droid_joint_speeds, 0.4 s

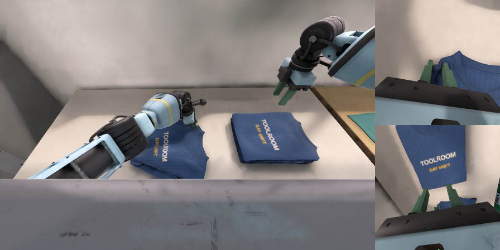R joints 97 52 -83 88 -91 95 126, 502 -342 1073, 1 0 -100, -100 0 -1, 44. L joints 70 -11 -64 22 -113 60 116, 577 -42 820, 10 -35 -93, -100 -3 -10, 24. Torso joints 514. Base. Head 0 52. Camera 92 0 1432, 62 0 -79, 0 -100 0

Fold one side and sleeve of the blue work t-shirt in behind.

[0.00, 0.00, 0.00, 0.00, 0.00, 0.00, 0.00, 0.60, 0.02, -0.04, 0.02, -0.09, 0.03, -0.01, -0.06, 0.94, 0.000, 0.000, 0.000, 0.000, 0.00, 0.00]
